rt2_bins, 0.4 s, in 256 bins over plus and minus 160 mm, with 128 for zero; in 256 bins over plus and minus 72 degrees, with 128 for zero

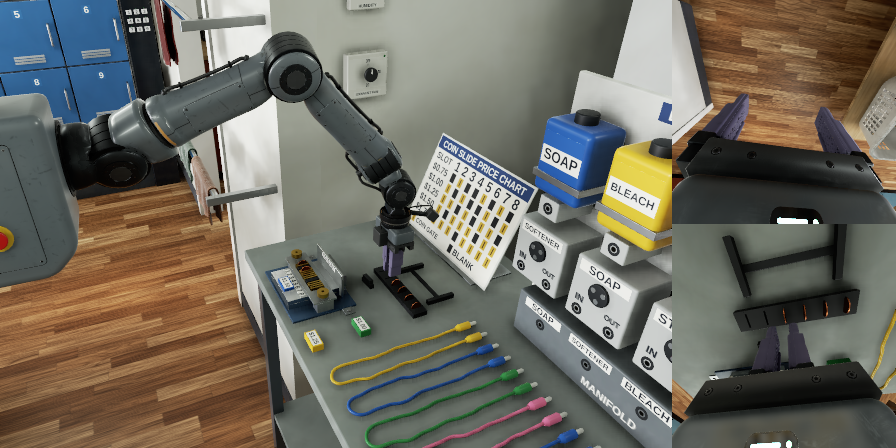R -13 -778 63, 1 1 -100, -100 -4 -1, 16. L 579 58 33, 0 0 -100, 0 100 0, 94. Base. Camera -916 -289 786, 80 -31 -51, -37 -93 -1

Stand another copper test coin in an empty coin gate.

0 127 124 123 128 128 128 211 128 128 128 128 128 128 0 128 128 128
